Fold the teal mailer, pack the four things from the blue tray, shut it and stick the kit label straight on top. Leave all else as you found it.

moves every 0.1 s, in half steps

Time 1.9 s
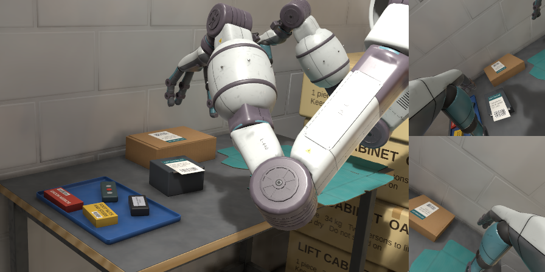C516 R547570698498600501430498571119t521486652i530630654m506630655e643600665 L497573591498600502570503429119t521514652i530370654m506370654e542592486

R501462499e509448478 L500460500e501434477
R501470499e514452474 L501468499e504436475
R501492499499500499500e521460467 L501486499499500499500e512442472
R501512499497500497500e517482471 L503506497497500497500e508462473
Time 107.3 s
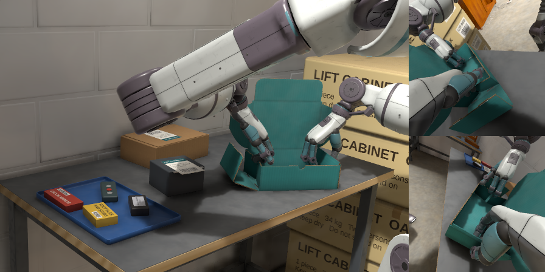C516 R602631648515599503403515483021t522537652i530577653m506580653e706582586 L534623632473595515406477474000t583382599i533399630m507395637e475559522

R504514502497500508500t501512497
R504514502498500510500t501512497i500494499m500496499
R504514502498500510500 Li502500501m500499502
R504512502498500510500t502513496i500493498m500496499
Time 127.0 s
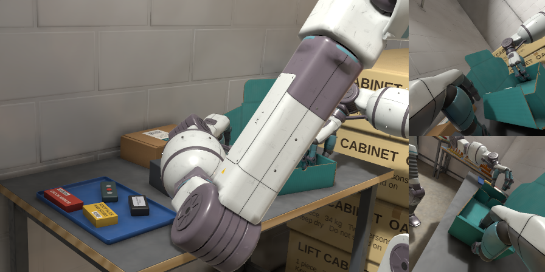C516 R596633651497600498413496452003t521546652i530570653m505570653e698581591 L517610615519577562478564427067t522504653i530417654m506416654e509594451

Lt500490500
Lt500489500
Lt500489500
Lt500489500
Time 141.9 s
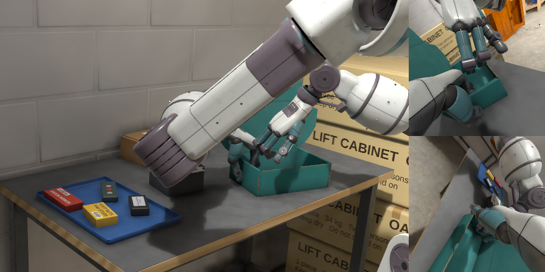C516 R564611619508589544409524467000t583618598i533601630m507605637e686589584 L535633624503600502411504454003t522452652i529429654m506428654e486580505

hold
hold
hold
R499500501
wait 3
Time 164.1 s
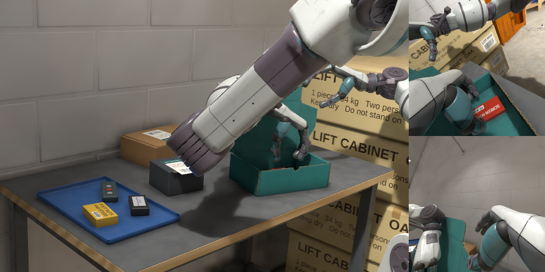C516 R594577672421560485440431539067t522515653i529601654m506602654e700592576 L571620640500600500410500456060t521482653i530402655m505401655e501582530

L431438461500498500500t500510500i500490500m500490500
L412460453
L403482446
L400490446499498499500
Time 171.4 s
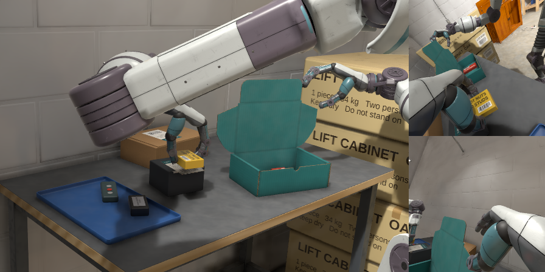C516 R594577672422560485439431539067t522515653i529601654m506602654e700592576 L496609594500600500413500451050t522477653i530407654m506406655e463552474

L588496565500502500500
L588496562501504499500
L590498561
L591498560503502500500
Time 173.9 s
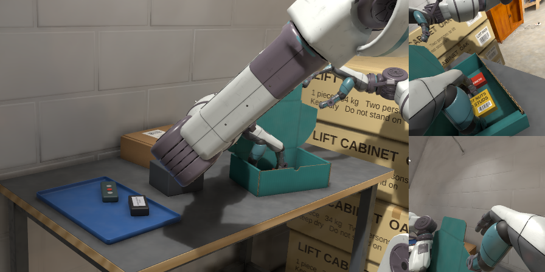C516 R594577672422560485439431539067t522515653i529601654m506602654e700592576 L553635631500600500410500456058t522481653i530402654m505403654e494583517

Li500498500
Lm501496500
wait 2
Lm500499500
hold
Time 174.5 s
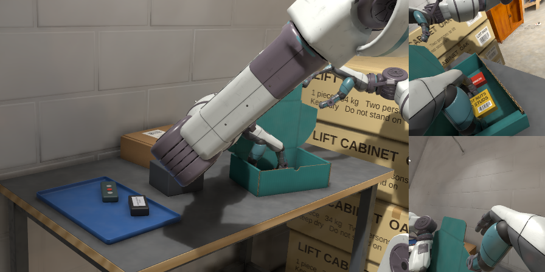C516 R594577672422560485439431539067t522515653i529601654m506602654e700592576 L553635631500600500410500456064t522484653i530400654m506398654e494583517

L500494500m500500501
L500456500m500501500
L497414500t500499500i500501500
L482394492
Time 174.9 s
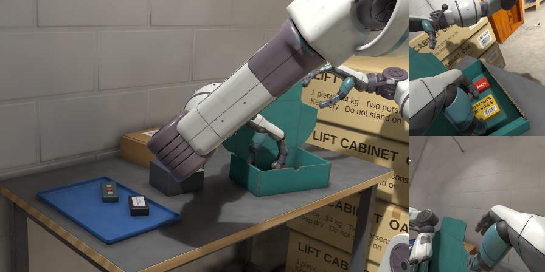C516 R594577672422560485440431539067t522515653i529601654m506602654e700592576 L553624631500600501410500456063t522484653i530401654m506399654e492581517

L467406479500502500500t500494500i500503500m500502500
L439430464499504499500t500499500i500501500m500502500
L421452453499506499500t500496500i500503500
L407476447t499502500i500499500m500501500
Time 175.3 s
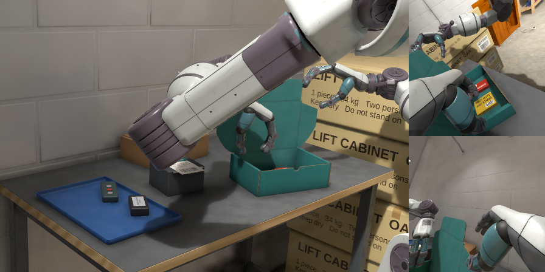C516 R594577672421560485440431539067t522515653i529601654m506602654e700592575 L542611625500600501409500458059t522481653i530402654m506400654e483573512

L404488444499504499500
L401494444497506500500
L401498447499506501500
L398500453499506501500t500501500
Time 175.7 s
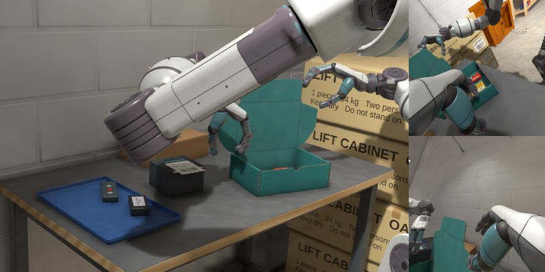C516 R594577672422560485440431539067t522515653i529601654m506602654e700592576 L520609612500600501407500462060t521482653i530402654m506401654e473566499

L398502455499506499500
L395502461499506499500
L394506465499506501500
L394506468499506501500
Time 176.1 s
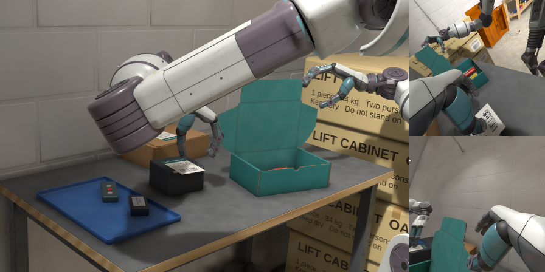C516 R594577672422560485439431539067t522515653i529601654m506602654e700592576 L498609604500600501406500466061t521483653i530402654m506401654e467559489

L393506471499506501500
L392506472499506501500
L392506475499506501500
L392506475499506501500
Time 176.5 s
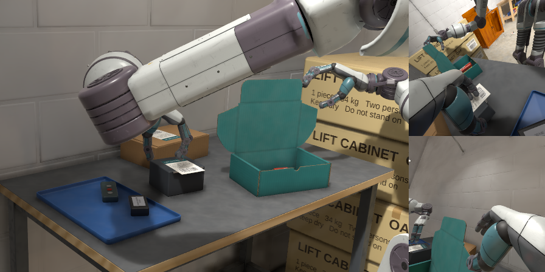C516 R594577672422560485439431539067t522515653i529601654m506602654e700592576 L476611598500600500404501470061t521483653i530402654m506401654e464553485

L392506475499508501500
L392506475499508501500
L393508474499506501500
L393508474499506501500
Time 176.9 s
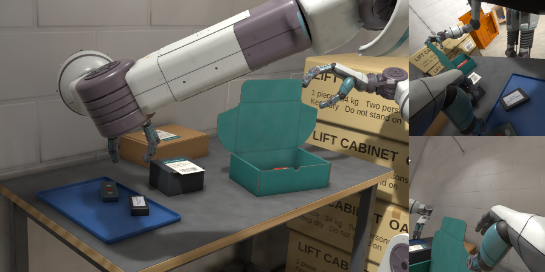C516 R594577672422560485439431539067t522515653i529601654m506602654e700592576 L454612593501600500403501475061t521483653i530402654m506401654e462550486

L399506477500506503500
L437504485
L476502495
hold
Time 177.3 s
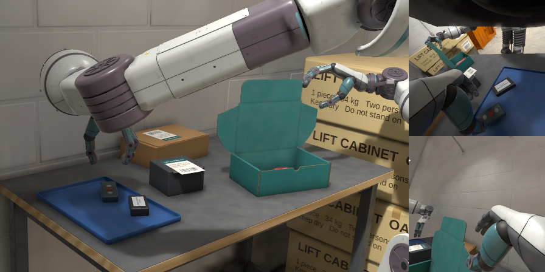C516 R594577672422560485439431539067t522515653i529601654m506602654e700592576 L442613590500600501403500477061t521483653i530402654m506401654e461549489

L503500500499500501500
L500506500t500498500i500502500m500502500
L494540497t500497500m500501500
L490574495t500494500i500504500m500502500e511520515
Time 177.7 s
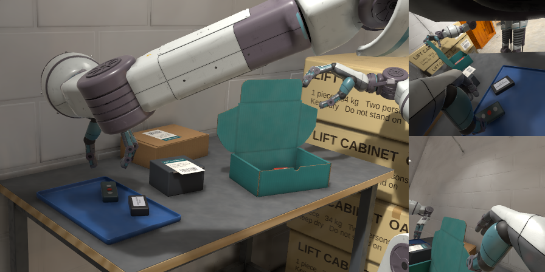C516 R594577672422560485439431539067t522515653i529601654m506602654e700592576 L442617590500600500403500477058t521481653i530403654m506402654e462550490

L493588496t500498500i500502500m500502500
L497576500t500498500
L501562501t500494499i500504500m500503500
L501548499t500500499i499500500m499500500
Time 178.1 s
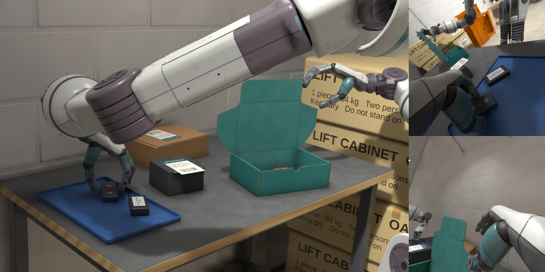C516 R594577672422560485439431539067t522515653i529601654m506602654e700592576 L441633590500600500403500477050t521476653i530406654m506405654e465555494

L500526500t500501500i500500501m500501500
L500510500i500499500
hold
L501502499500502500500t500499500i500503500m500501500
L500502500t500499500i500501500
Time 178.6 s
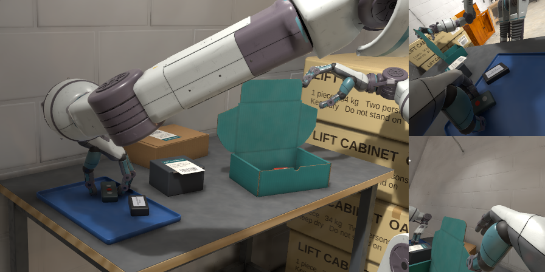C516 R594577672422560485439431539067t522515653i529601654m506602654e700592575 L441635590500600500403500478052t521479653i530406655m506405654e466556495

L500502500500500500500t501495500i500503500m500501500
Lt501490499i500505499m500503499
Lt501487498i500507499m500504499
Lt501489498i500507499m500504499
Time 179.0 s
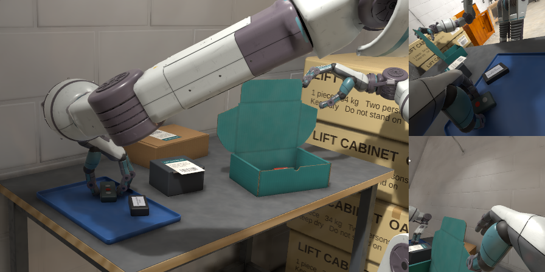C516 R594577672422560485439431539067t522515653i529601654m506602654e700592575 L441635590500600500403500478041t522471652i530411654m506408654e466556494

Lt500492499i500506499m500504500
Li500507499
L500498500t500493499m500503500
L500490500t500492499i500508499m500504500
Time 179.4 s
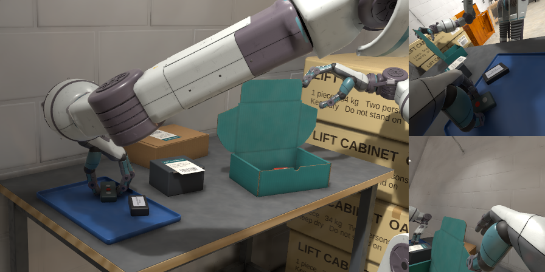C516 R594577672422560485439431539067t522515653i529601654m506602654e700592576 L441635590500600500403500478038t522470653i530412654m506410654e466556494

L499470501
L499444501t501491498
L500442500t501489498m500504499
L499466499
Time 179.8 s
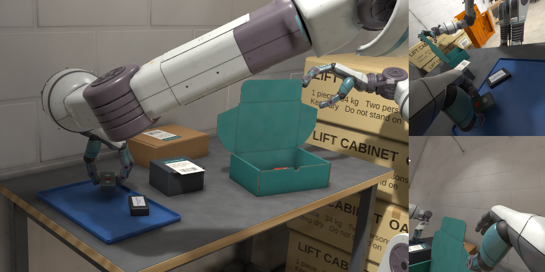C516 R594577672422560485439431539067t522515653i529601654m506602654e700592576 L441626590500600500403500478037t522470653i530413654m506411654e464553492

L501494499
hold
hold
hold
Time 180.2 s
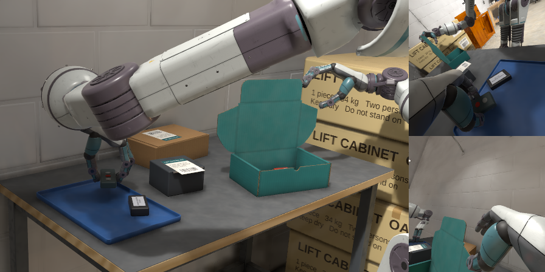C516 R594577672422560485439431539067t522515653i529601654m506602654e700592576 L441625590500600500403500478037t522470653i530412654m506411654e464553492

L510458502
L522420506500498500500
L552418515e484472471
L586452519500496500500e492488474
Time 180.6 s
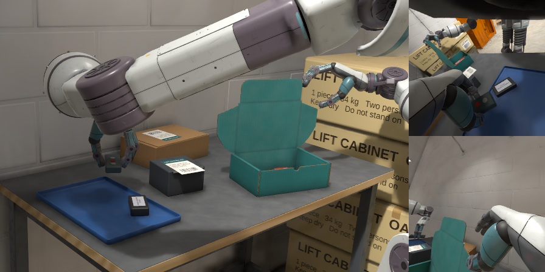C516 R594576672422560485439431539067t522515653i529601654m506602654e700592576 L446613591499600500403499477037t522470653i530412654m506411654e461549488

L604478523499494499500e501504480
L608484528501492499500e506512486
L609494529501492499500e509518492
L611496528501494499500e510520499
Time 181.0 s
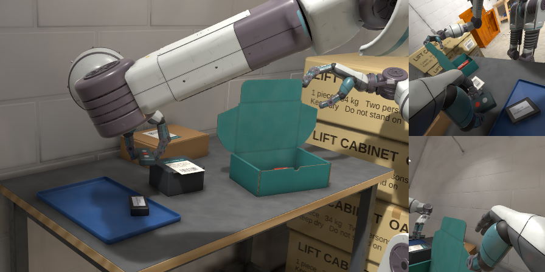C516 R594577672422560485439431539067t522515653i529601654m506602654e700592576 L468610596499600500404499472037t522470653i530412654m506411654e462551485

L611498528500494497500
L611496528500494497500
L611498528501494499500
L611498531501494499500
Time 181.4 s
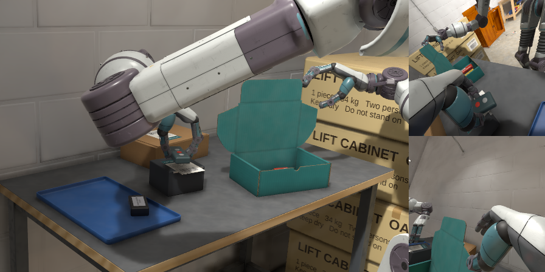C516 R594577672422560485439431539067t522515653i529601654m506602654e700592576 L491609602499600499405499468037t522470653i530412654m506411654e465556487

L608496531501494499500
L608496533501494499500
L606498538501494499500
L605498542501494499500
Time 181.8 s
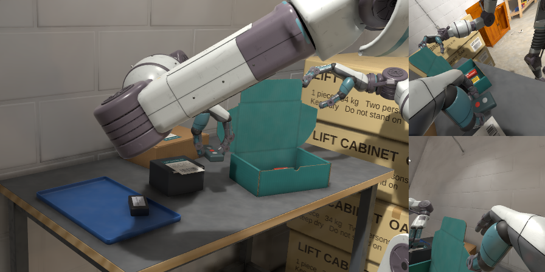C516 R594577672422560485439431539067t522515653i529601654m506602654e700592576 L513609609499600500407499464037t522470653i530412654m506411654e470563494

L603500546
L602500547501496499500
L602500550501496499500t502490498
L600500552500496500500
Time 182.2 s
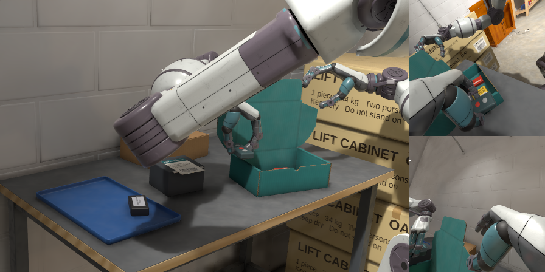C516 R594577672422560485439431539067t522515653i529601654m506602654e700592576 L534609618500600500408500461037t522470653i530412654m506411654e478570506

L599500553500496500500
L599500553
L600502552501496499500
L600504552503496500500
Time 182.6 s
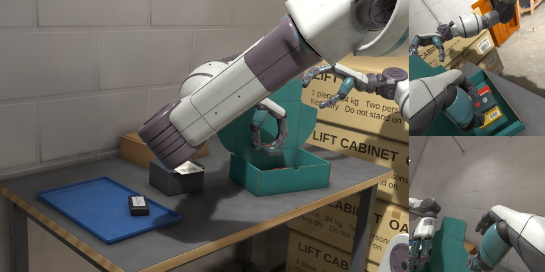C516 R594577672422560485439431539067t522515653i529601654m506602654e700592576 L554609629500600499409500459037t523470653i530412654m506411654e489576521

L597512551503496500500
L592522548
L568552535501498499500
L542580521
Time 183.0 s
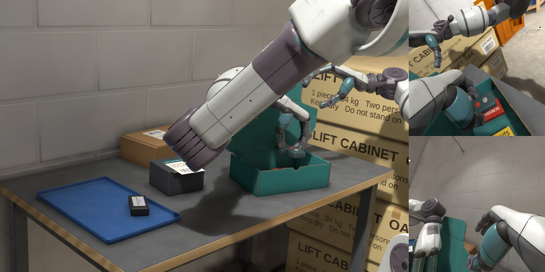C516 R594577672422560485439431539067t522515653i529601654m506602654e700592576 L571613638500600500410500457037t523470653i530412654m506411654e501581532

L517584506
L503564500
L497542497
L499530499t500492499i499506499m500503499
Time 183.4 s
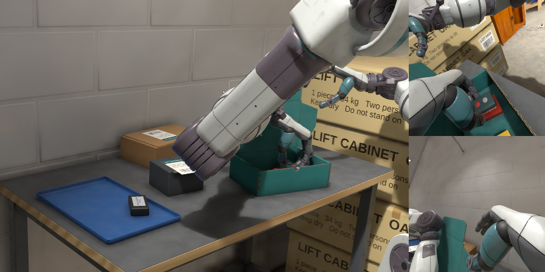C516 R594577672422560485439431539067t522515653i529601654m506602654e700592576 L575628640500600500410500457037t523470653i530412654m506411654e505585530

L500516500t500497500i500502500m500501500
Lt500501500i500499500m500499500
hold
Lt500501500i500499500m500499500
Lt500501500i500499500m500498500
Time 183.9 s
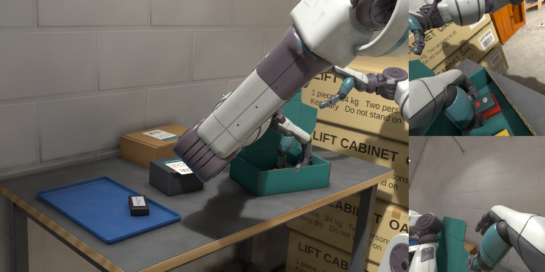C516 R594577672422560485439431539067t522515653i529601654m506602654e700592576 L575630640500600500410500457041t522472653i530411655m506410654e505585530

Lt500503500i500497500m500496500
Lt500503500i500497500m500495500
L500500500
Lm500496500
hold
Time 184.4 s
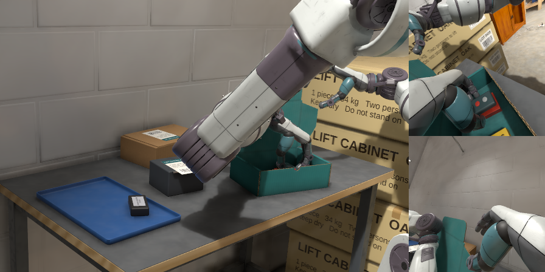C516 R594577672422560485439431539067t522515653i529601654m506602654e700592576 L574630640500600500410501457047t522475653i530408655m506406654e505585530

hold
Li500501500
Lm500499500
hold
L500494500t500502500i500499500
L499458499t500506500i500494500m500494500
L492420497t499510500i500491500m500491500
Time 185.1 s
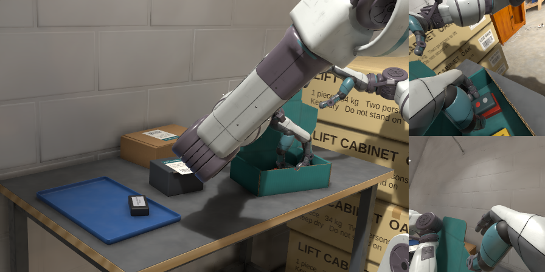C516 R594577672422560485439431539067t522515653i529601654m506602654e700592576 L574628640500600500410500457051t522477653i530407655m506404654e504585530

L472406488t499510500i500490500
L449422474i500494500m500497500
L424450459499502501500
L410470453497504500500
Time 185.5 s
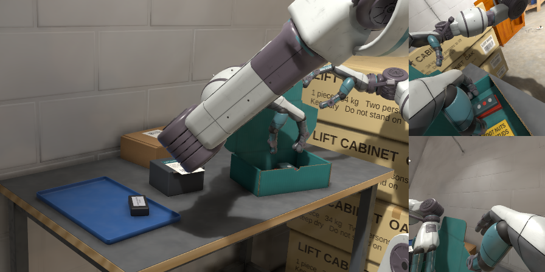C516 R594577672422560485439431539067t522515653i529601654m506602654e700592575 L565611635500600501410500457068t521486653i530398655m506397654e495579527

L404488450497504500500
L404494450499504499500
L403498449500504500500
L403498449500504500500
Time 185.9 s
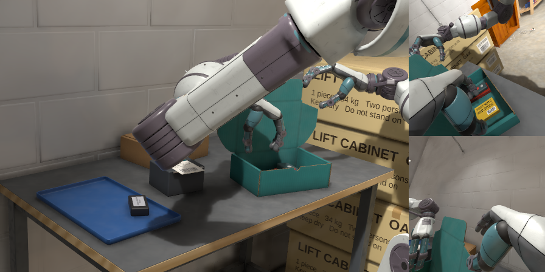C516 R594577672422560485439431539067t522515653i529601654m506602654e700592576 L546609625500600501409500460068t521486653i530398655m506397654e483574514

L404500450499504501500
L404500450497504500500
L404500450497504500500
L404500447499504499500
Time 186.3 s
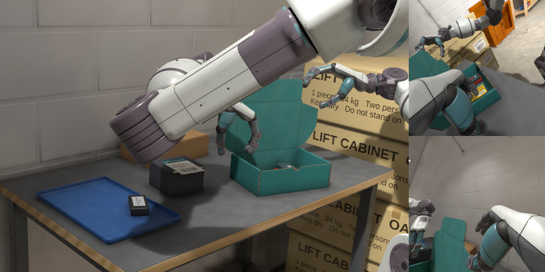C516 R594577672422560485439431539067t522515653i529601654m506602654e700592576 L526609614500600501407500462068t521486653i530398655m506397654e474567500

L406502443500504500500
L409502440499506501500
L412504438499506501500
L413506436499506501500
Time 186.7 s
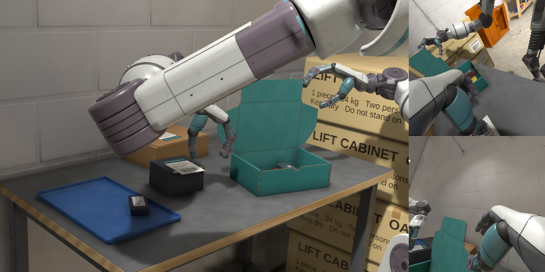C516 R594577672422560485439431539067t522515653i529601654m506602654e700592576 L507609602500600501406500466068t521486653i530398655m506397654e467559487

L415506435499508501500
L415506435497508500500
L413508433499508499500
L415508432499508499500
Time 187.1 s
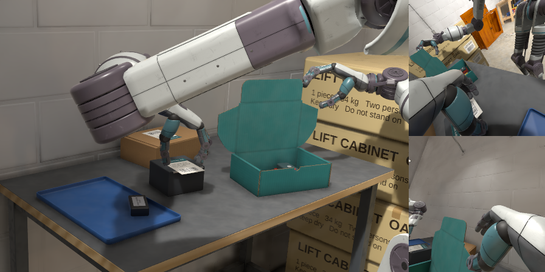C516 R594577672422560485439431539067t522515653i529601654m506602654e700592576 L489611589500600501404500471068t521486653i530398655m506397654e462549474

L415508432499508501500
L416506433499508501500
L416508433499508501500
L422508436499506501500
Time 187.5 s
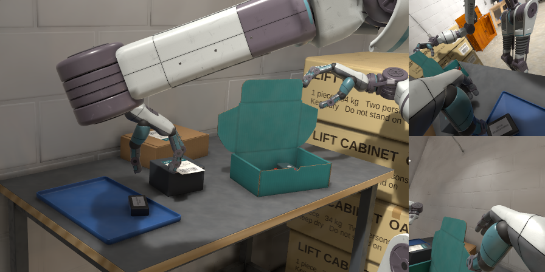C516 R594577672422560485439431539067t522515653i529601654m506602654e700592576 L472612575500600501403500477068t521486653i530398655m506397654e458539464

L449506460499504501500
L481502485
hold
hold
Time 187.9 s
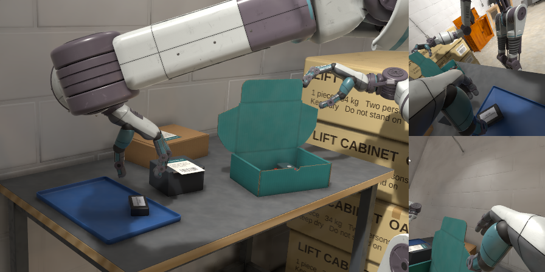C516 R594577672422560485439431539067t522515653i529601654m506602654e700592575 L465613569500600500402500478068t521486653i530398655m506397654e457536462

hold
hold
L498538486500502500500t500497500i500503500m500503500
L497576473t500494500m500501500e509520495
